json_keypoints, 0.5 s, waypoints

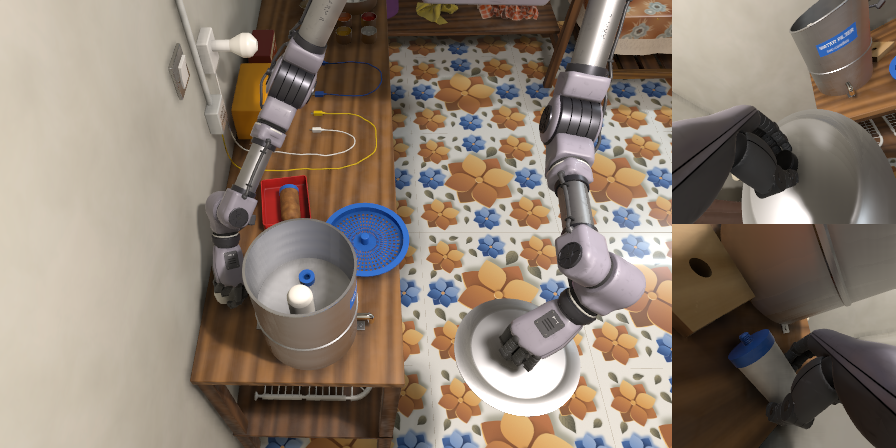R 425 -537 768, 17 -39 -90, 81 58 -10, 47, tips 15 15 124, 23 78 125, 5 78 125, -11 40 63, -27 38 57. L 600 99 976, 0 0 -100, -46 89 0, 25, tips 15 -26 124, 22 -65 125, 5 -67 125, -12 -59 122, -31 -60 109. Base. Camera 1018 -167 1923, -57 -9 -81, -10 99 -4
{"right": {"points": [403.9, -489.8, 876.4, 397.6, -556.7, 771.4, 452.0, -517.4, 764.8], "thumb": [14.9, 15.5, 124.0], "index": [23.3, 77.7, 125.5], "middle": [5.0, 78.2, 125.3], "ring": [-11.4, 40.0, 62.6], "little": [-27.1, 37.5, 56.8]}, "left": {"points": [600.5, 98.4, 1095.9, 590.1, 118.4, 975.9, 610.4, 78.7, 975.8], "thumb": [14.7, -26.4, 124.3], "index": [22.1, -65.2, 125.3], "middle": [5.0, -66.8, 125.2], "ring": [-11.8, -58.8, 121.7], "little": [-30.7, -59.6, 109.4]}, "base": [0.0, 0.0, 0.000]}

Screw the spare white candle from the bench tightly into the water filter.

{"right": {"points": [403.4, -483.8, 907.8, 403.0, -546.2, 802.0, 445.7, -515.7, 797.0], "thumb": [15.1, 20.0, 124.5], "index": [23.3, 75.4, 125.3], "middle": [5.0, 75.4, 124.9], "ring": [-11.4, 41.0, 60.1], "little": [-27.1, 38.0, 55.4]}, "left": {"points": [600.6, 98.4, 1096.5, 593.7, 111.7, 976.6, 607.2, 85.3, 976.5], "thumb": [18.3, -55.4, 114.2], "index": [21.1, -52.4, 121.7], "middle": [5.0, -52.4, 119.3], "ring": [-12.1, -58.7, 121.7], "little": [-30.5, -59.6, 109.4]}, "base": [0.1, -0.1, 0.000]}
